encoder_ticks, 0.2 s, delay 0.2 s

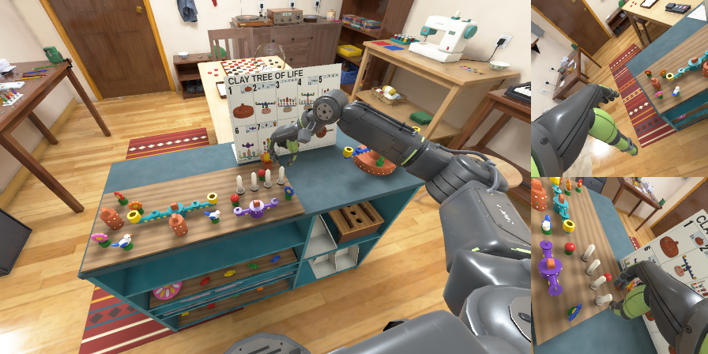R joints 67 51 -60 92 80 -65 -7, 555 -222 112, 1 -1 -100, 74 67 0, 30, tips 15 24 124, 24 69 125, 7 70 125, -10 40 66, -22 39 60. L joints 114 93 -83 122 87 -84 29, 377 398 265, 1 0 -100, -100 0 -1, 96, tips 15 12 123, 21 -106 124, 4 -106 125, -13 -107 122, -28 -104 102. Torso joints 343. Base. Camera 99 -24 534, 67 -21 -71, -30 -95 0
2815,2628,1370,3094,2958,1303,1965,30,15,24,124,24,69,125,7,70,125,-10,40,66,-22,39,60,3341,3109,1107,3439,3037,1092,2380,96,15,12,123,21,-106,124,4,-106,125,-13,-107,122,-28,-104,102,343,0,0,2048

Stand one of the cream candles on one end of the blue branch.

2782,2632,1365,3093,2945,1335,1955,26,15,28,123,24,68,125,7,68,125,-10,40,67,-21,39,60,3341,3109,1107,3439,3037,1092,2380,96,15,12,123,21,-106,124,4,-106,125,-13,-107,122,-28,-104,102,343,0,0,2048
